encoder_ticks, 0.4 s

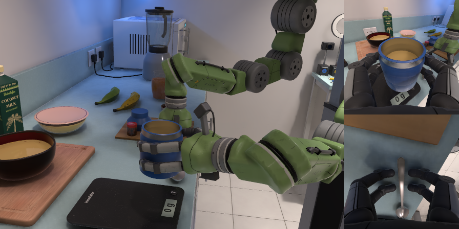R joints -24 6 64 36 50 -129 -100, 536 21 -2, 2 8 -100, -99 15 -1, 24, tips 18 -20 130, 18 20 129, -18 20 130, -18 -20 130. L joints 33 11 39 60 114 -115 57, 622 257 148, 53 -81 -26, -83 -55 -1, 76, tips 19 46 146, 18 -46 146, -18 -47 147, -18 48 147. Torso joints 715. Base. Camera 745 843 437, -22 -91 -34, -97 22 4
1779,2113,2777,2460,2622,579,907,24,18,-20,130,18,20,129,-18,20,130,-18,-20,130,2420,2169,2491,2732,3346,735,2697,76,19,46,146,18,-46,146,-18,-47,147,-18,48,147,715,0,0,2048

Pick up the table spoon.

1779,2111,2773,2462,2621,584,904,16,18,-16,131,18,16,130,-18,15,130,-18,-15,130,2420,2170,2491,2732,3347,734,2699,61,19,20,143,18,-3,136,-18,-5,137,-18,3,137,715,0,0,2048
